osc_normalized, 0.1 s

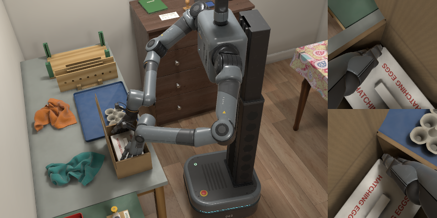R 564 196 90, 14 76 -64, 36 -64 -68, 28, tips 58 103 74, 33 143 96, 6 153 102, -22 144 97. L 554 239 87, 35 -69 -64, -16 -71 68, 28, tips 58 -103 74, 33 -143 97, 6 -153 100, -22 -144 97. Base. Camera 496 1480 1456, -8 -73 -68, -98 16 -6

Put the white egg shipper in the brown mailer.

[-0.002, -0.002, 0.041, 0.000, 0.000, 0.000, 0.43, 0.000, 0.000, 0.000, 0.000, 0.000, 0.000, 0.000, -0.008, 0.008, 0.000, 0.000, 0.000, 0.000, 0.001, 0.046, 0.000, 0.000, 0.000, 0.39, 0.000, 0.000, 0.000, 0.000, 0.000, 0.000, 0.000, 0.000, 0.000, 0.000, 0.000, 0.000, 0.000, 0.000, 0.000]
